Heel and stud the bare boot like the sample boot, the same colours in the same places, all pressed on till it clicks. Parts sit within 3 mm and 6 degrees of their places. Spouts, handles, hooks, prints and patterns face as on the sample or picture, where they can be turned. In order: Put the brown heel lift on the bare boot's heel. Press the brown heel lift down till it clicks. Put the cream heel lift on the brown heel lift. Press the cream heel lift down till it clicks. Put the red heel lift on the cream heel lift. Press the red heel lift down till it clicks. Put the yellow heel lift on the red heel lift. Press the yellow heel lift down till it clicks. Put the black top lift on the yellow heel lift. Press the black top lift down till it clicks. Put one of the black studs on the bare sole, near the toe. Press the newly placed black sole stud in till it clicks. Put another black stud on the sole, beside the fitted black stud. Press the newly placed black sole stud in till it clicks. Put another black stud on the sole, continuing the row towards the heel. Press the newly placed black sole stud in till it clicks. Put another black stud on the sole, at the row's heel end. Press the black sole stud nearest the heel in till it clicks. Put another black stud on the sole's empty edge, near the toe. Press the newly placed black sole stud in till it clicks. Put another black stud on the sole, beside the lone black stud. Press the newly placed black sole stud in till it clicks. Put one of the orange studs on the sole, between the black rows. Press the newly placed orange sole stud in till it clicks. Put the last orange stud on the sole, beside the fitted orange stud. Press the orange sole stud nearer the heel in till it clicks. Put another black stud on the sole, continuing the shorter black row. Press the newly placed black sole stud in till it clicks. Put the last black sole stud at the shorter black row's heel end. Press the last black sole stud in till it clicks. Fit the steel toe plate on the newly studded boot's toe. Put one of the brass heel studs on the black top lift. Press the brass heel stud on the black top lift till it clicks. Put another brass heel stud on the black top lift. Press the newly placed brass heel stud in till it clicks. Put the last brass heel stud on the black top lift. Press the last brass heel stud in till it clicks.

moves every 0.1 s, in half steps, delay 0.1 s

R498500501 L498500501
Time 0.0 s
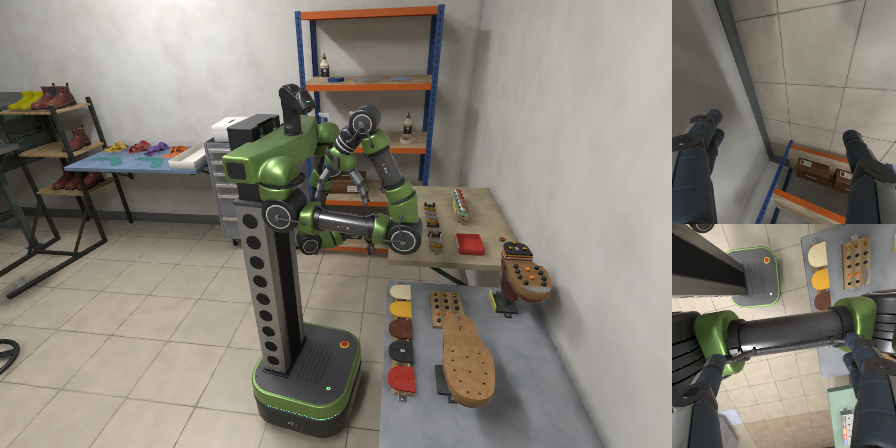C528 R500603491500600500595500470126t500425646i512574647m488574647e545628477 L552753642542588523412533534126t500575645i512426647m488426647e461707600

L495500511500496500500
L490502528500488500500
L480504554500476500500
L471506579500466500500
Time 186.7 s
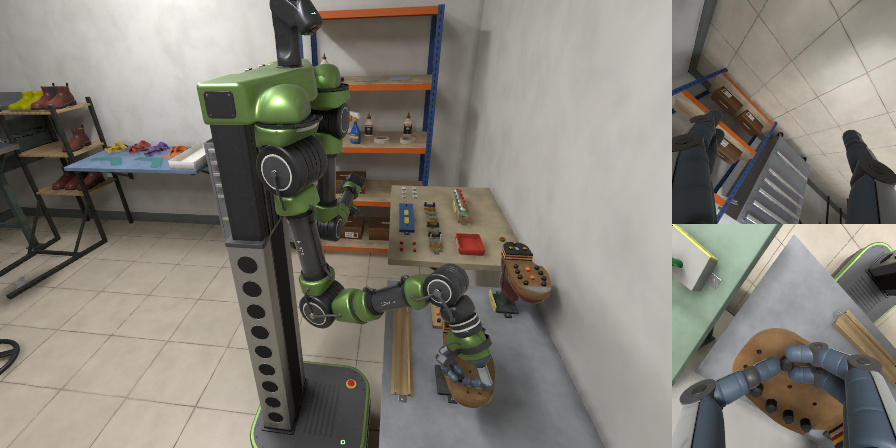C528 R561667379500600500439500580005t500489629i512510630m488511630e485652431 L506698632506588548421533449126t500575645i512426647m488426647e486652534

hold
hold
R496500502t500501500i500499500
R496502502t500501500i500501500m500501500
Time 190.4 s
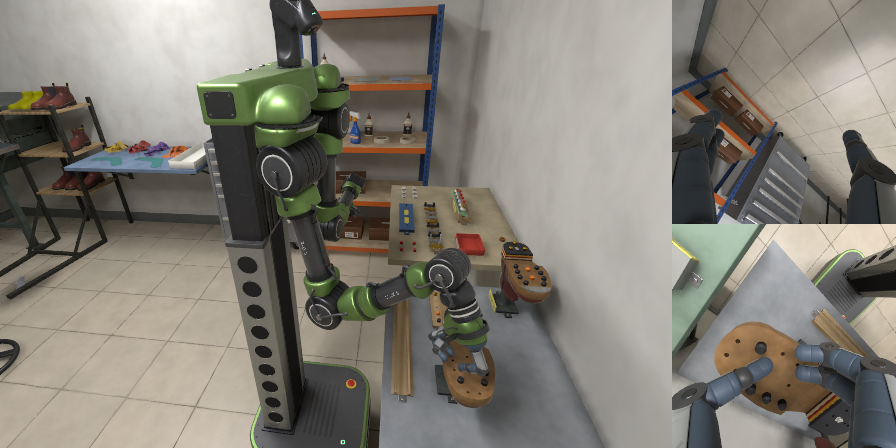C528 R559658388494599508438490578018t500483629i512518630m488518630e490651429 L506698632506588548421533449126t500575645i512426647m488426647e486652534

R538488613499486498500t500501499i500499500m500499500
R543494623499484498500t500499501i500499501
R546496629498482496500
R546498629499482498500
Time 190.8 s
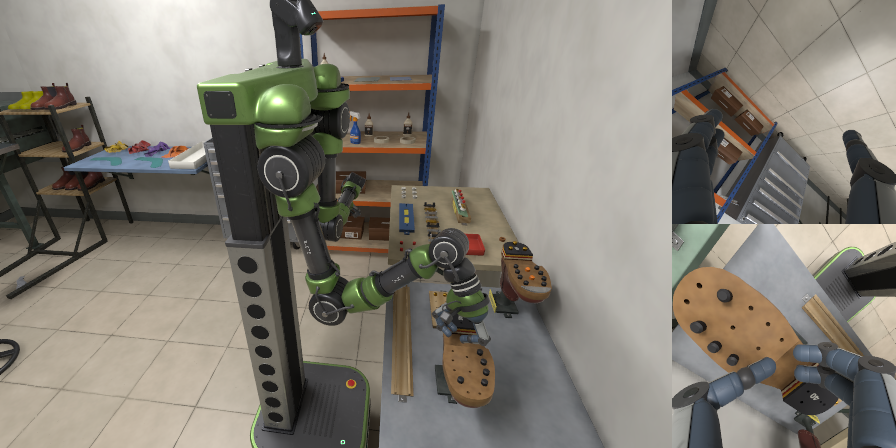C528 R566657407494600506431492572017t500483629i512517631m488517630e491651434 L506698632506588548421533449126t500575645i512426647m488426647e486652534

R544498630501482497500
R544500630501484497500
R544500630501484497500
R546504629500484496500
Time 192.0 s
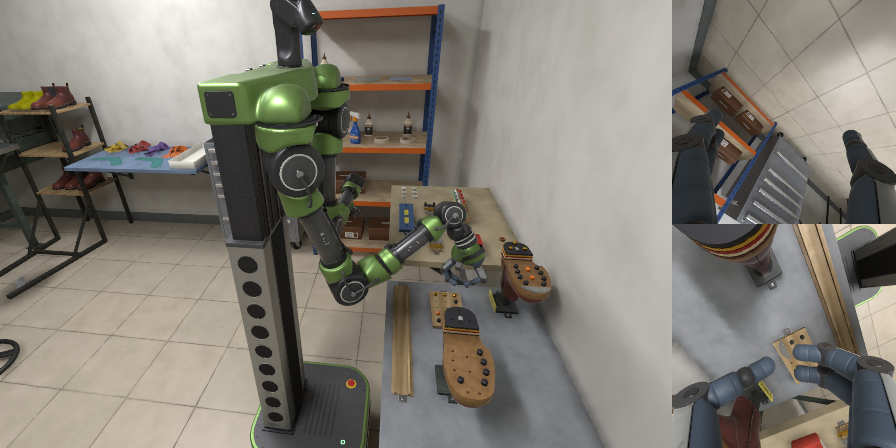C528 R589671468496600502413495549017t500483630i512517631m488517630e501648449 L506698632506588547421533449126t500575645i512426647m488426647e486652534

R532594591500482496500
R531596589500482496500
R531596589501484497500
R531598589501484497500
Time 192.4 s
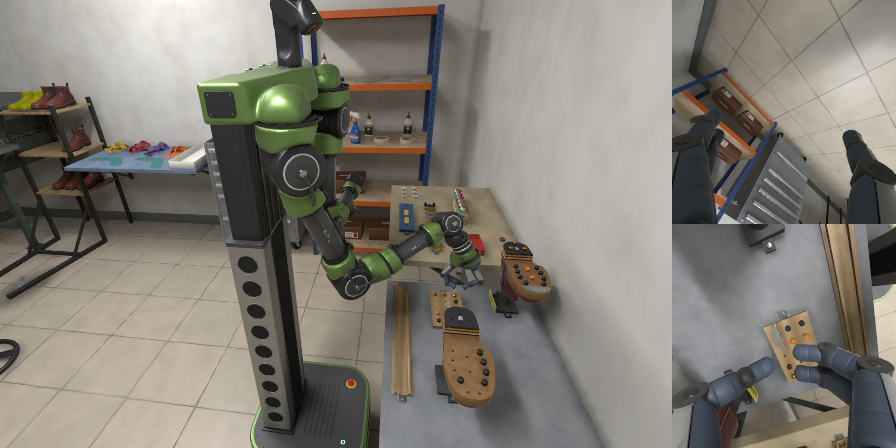C528 R595687483497600501408497540017t500483630i512517631m488517630e503647453 L506698632506588547421533449126t500575645i512426647m488426647e486652534

R533596588500484496500
R530596587500482496500
R531594585500482496500
R529590579500484496500
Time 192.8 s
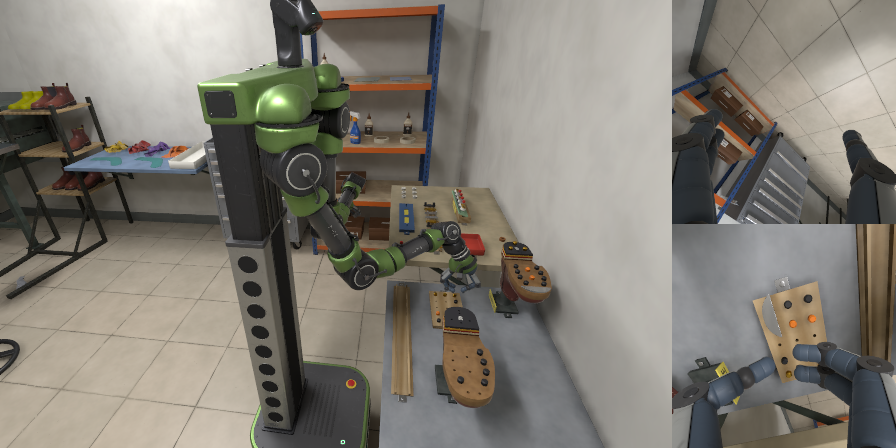C528 R600703498498600500405498531017t500483630i512517631m488517630e510643460 L506698632506588547421533449126t500575645i512426647m488426647e486652534

R524584570501486497500
R519574555501488497500
R514564540501490497500
R509552524501492497500
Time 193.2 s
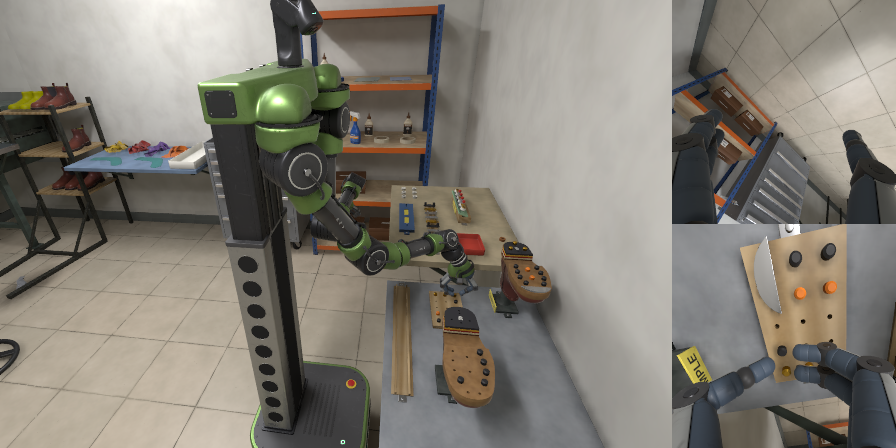C528 R604717509499600500403499524017t500483630i512517631m488517630e517637468 L506698632506588547421533449126t500575645i512426647m488426647e486652534

R503540512
R500526504
hold
hold
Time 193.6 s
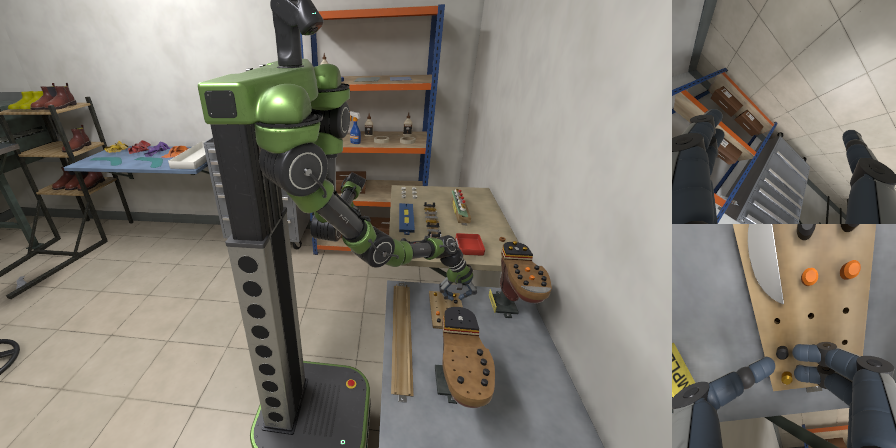C528 R605722510500600500402500522017t500483630i512517631m488517630e521634470 L506698632506588547421533449126t500575645i512426647m488426647e486652534

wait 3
R498498496
R500498496
hold
R498498496
hold
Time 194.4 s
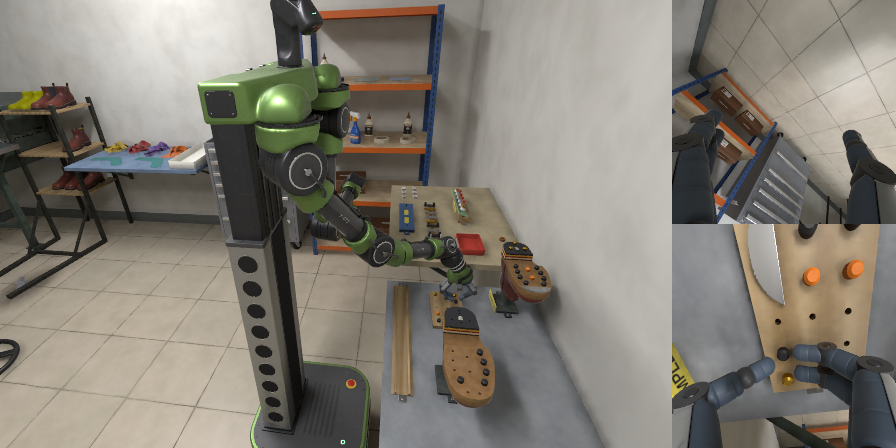C528 R605722510500600500402500522017t500483630i512517631m488517630e521634470 L506698632506588547421533449126t500575645i512426647m488426647e486652534

hold
hold
R501506497
R503512496
R505516496
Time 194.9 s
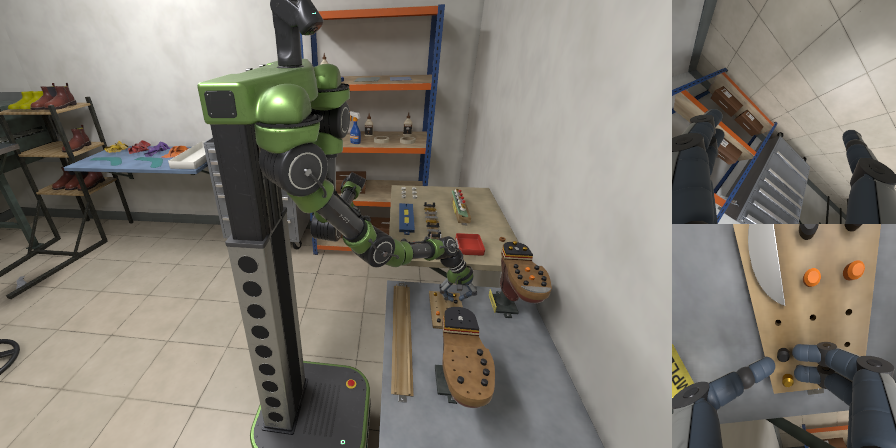C528 R605723510500600500402500522017t500483630i512517631m488517630e521633470 L506698632506588547421533449126t500575645i512426647m488426647e486652534

R501516497t500505500i500496500m500497501
R499514498i500495500m500496501
R499510498t500505500i500495500m500495501
Rt500505500i500495500m500495500
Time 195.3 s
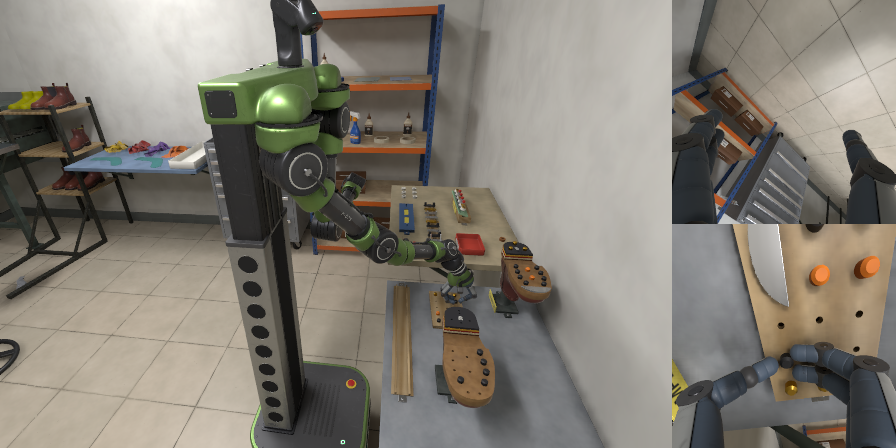C528 R606726510500600500402500522009t500487630i512513631m488514631e523631472 L506698632506588547421533449126t500575645i512426647m488426647e486652534

R496504497t500505500i500495500m500494500
Rt500501500i500495499m500494499
Rt500501499i500499499m500499499
Rt500502498i500498498m500499498
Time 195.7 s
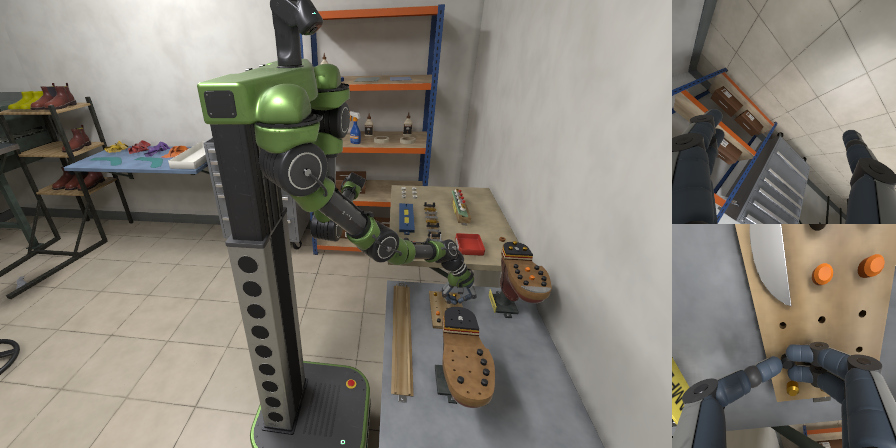C528 R606726510500600500402500522004t500489629i512510631m488510631e524631472 L506698632506588547421533449126t500575645i512426647m488426647e486652534

Rt500502499
hold
hold
R495496498
R495490498
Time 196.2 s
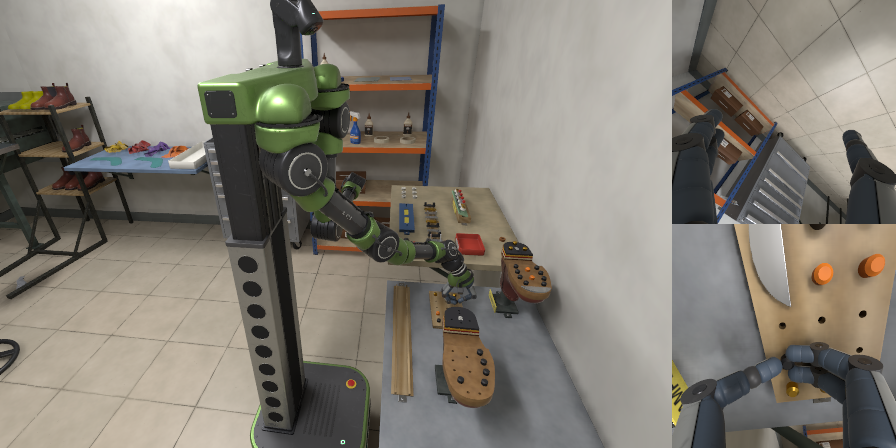C528 R606726510500600500402500522004t500489629i512510630m488511630e524631472 L506698632506588547421533449126t500575645i512426647m488426647e486652534

R495484498
R497482499
R493486499
R487492502
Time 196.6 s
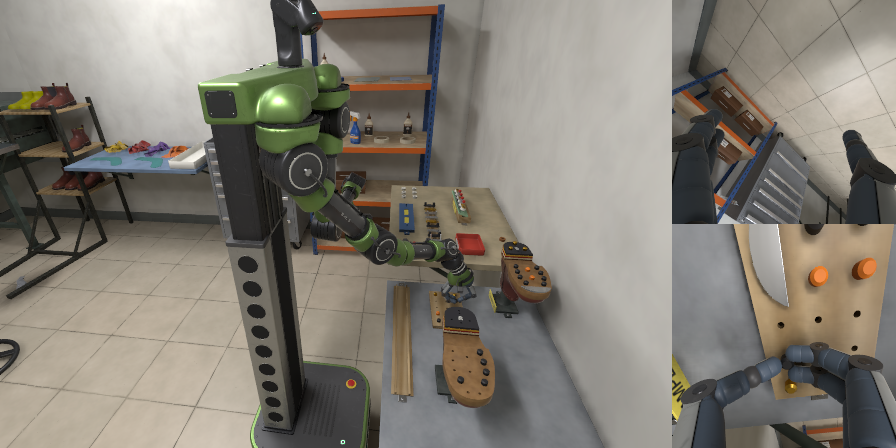C528 R606724510500600500402500522004t500489629i512510630m488511630e522633471 L506698632506588547421533449126t500575645i512426647m488426647e486652534

R487500502
R491506500i500499499
R496508500t500501500i500499500m500499500
R497506499t500499500i500501500m500501500
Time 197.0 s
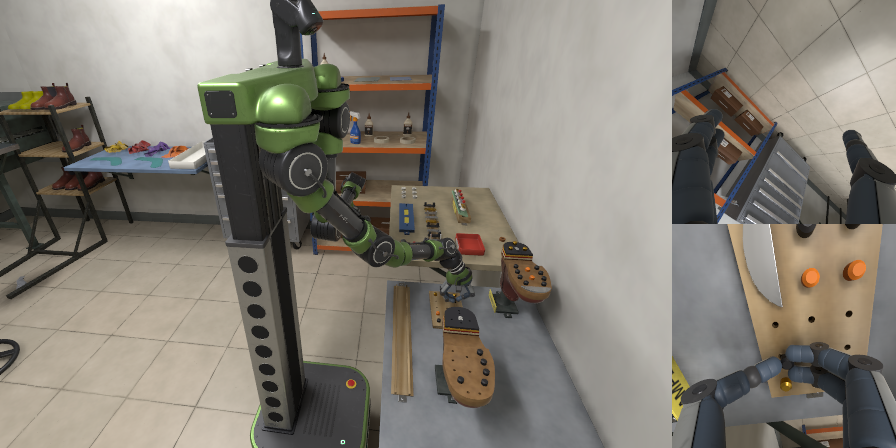C528 R604724510500600500402500522004t500489629i512511630m488511630e521634470 L506698632506588547421533449126t500575645i512426647m488426647e486652534

hold
R497502499t500499500i500501500
Rm500501500
hold
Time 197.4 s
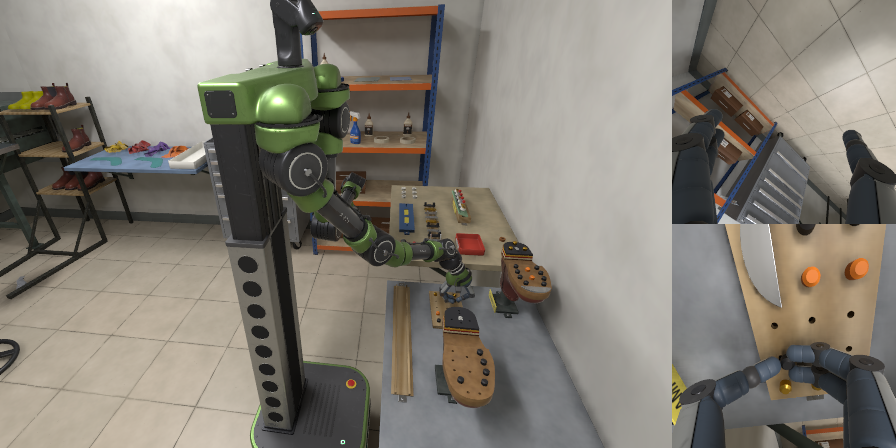C528 R604725510500600500402500522006t500488629i512511630m488511630e521633471 L506698632506588547421533449126t500575645i512426647m488426647e486652534

hold
Rt500504500
Rt500505500
Rt500499500
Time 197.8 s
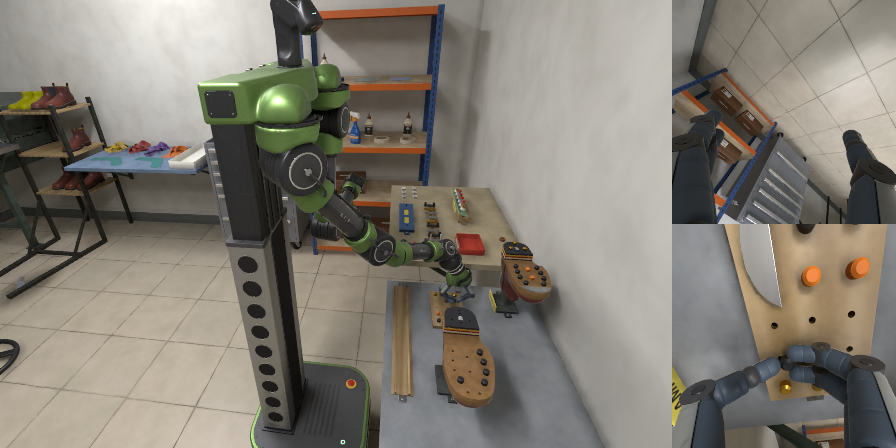C528 R604725510500600500402500522006t500489629i512512630m488512630e521633471 L506698632506588547421533449126t500575645i512426647m488426647e486652534

Rt500500499i500497499m500498499
Rm500497499
Rt500502498
Rt500502499
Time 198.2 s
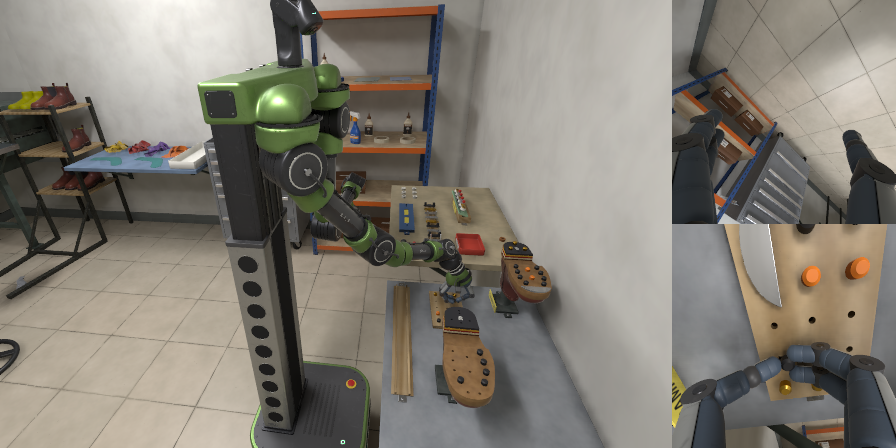C528 R604725510500600500402500522005t500489629i512511630m488512630e521633471 L506698632506588547421533449126t500575645i512426647m488426647e486652534

hold
hold
R498480496
R497460493500502500500
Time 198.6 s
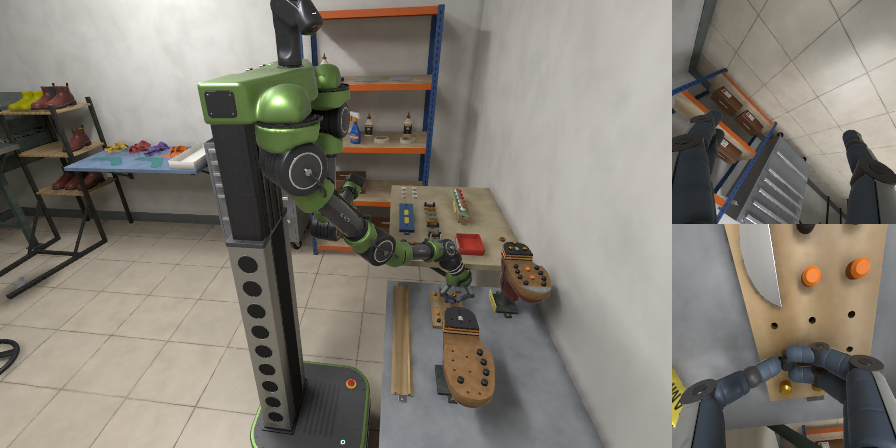C528 R604725510500600500402500522005t500489629i512511630m488511630e521634470 L506698632506588547421533449126t500575645i512426647m488426647e486652534

R491434476500506500500
R481416456500510500500
R473404433500514500500
R468396418500514500500
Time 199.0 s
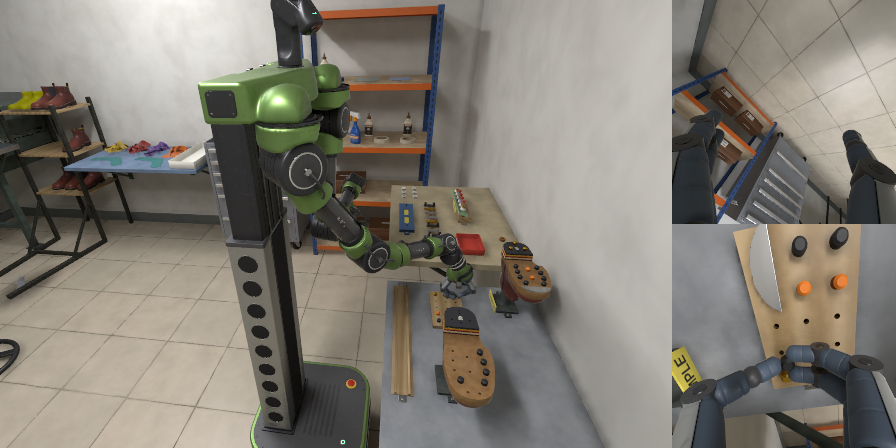C528 R603715506500600500403500525005t500489629i512511630m488511630e513640464 L506698632506588547421533449126t500575645i512426647m488426647e486652534

R466392410500516500500
R463392409500516500500
R464392406498516501500
R464392406498516501500
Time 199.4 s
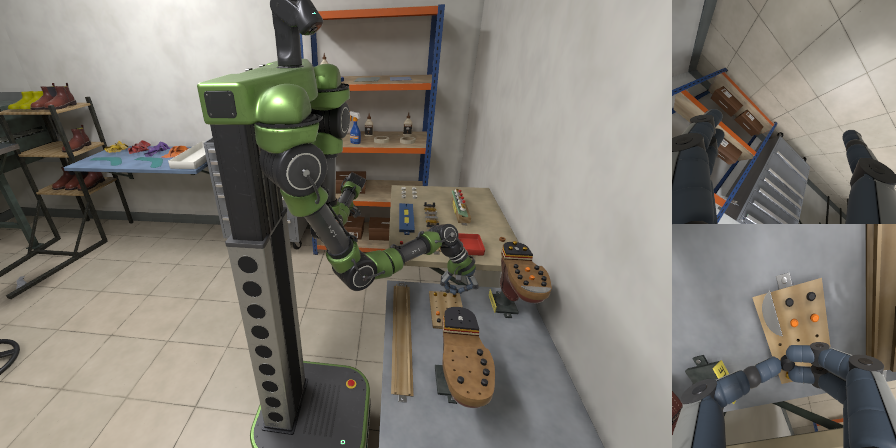C528 R597697492501600501406501534005t500489629i512511630m488511630e504647455 L506698632506588547421533449126t500575645i512426647m488426647e486652534

R464392406498516501500
R464394404498516501500
R463396403499516503500
R462400401499516503500
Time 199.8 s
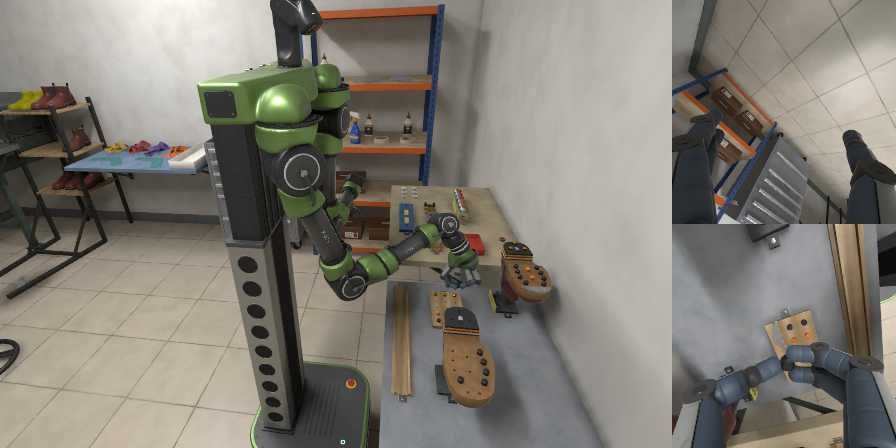C528 R592680476501600500409501542005t500489629i512511630m488511630e499649450 L506698632506588547421533449126t500575645i512426647m488426647e486652534

R461408395500516500500
R458418387500516500500
R455434377498516501500
R453448372498518501500
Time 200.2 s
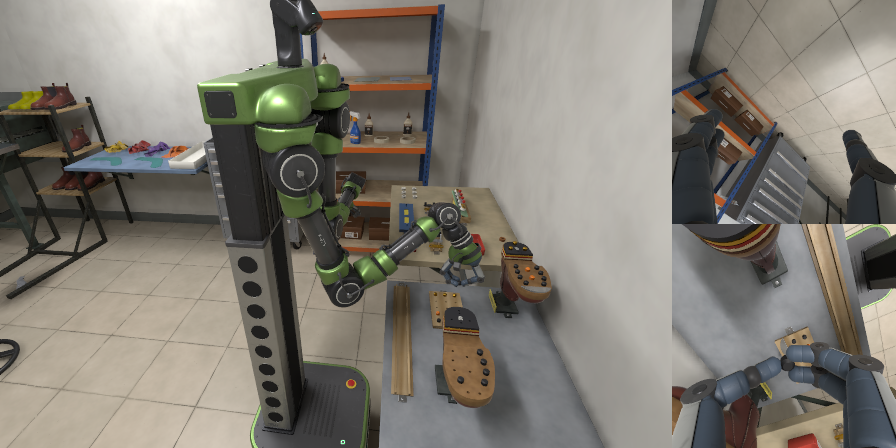C528 R585665459501600501414500550005t500489629i512511630m488511630e496650445 L506698632506588547421533449126t500575645i512426647m488426647e486652534

R451466368498518501500
R450480367498516501500
R449490365498516501500
R449494365498516501500
